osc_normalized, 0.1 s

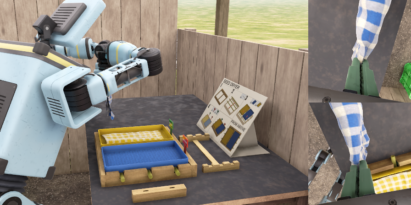R 428 -27 203, 2 -1 -100, 71 -70 2, 2. L 583 133 201, 1 0 -100, -72 70 -1, 2. Base. Camera -641 -1131 600, 76 58 -28, 61 -79 1

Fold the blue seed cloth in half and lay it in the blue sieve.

[-0.083, 0.096, 0.024, 0.007, 0.004, -0.069, 1.00, -0.044, 0.043, 0.023, 0.001, 0.006, -0.071, 1.00, 0.000, 0.000, 0.000]
